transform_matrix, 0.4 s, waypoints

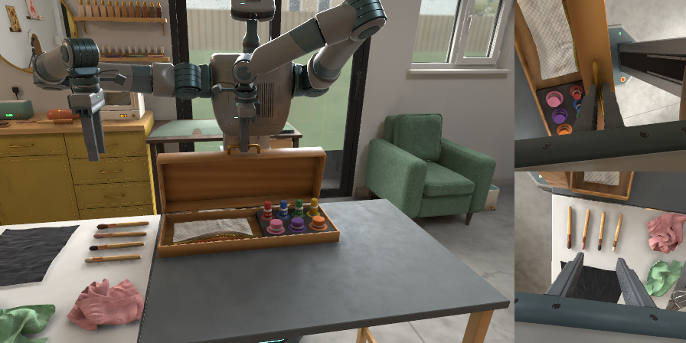R 424 -482 309, -1 0 -100, 100 1 -1, 58. L 305 -62 274, -24 0 -97, -97 -2 24, 10. Base. Camera 1376 -188 600, -92 15 -36, 15 99 1
right matrix: -0.011 1.000 -0.007 0.424 1.000 0.011 -0.002 -0.482 -0.001 -0.007 -1.000 0.309; gripper: 0.058
left matrix: 0.015 -0.971 -0.238 0.305 -1.000 -0.015 -0.001 -0.062 -0.003 0.238 -0.971 0.274; gripper: 0.010
base: 0.000 0.000 0.000

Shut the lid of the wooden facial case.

right matrix: -0.011 1.000 -0.008 0.424 1.000 0.011 0.002 -0.481 0.002 -0.008 -1.000 0.308
left matrix: 0.013 -0.972 -0.234 0.327 -1.000 -0.013 -0.003 -0.062 0.000 0.234 -0.972 0.270; gripper: 0.007
base: 0.000 0.001 0.000
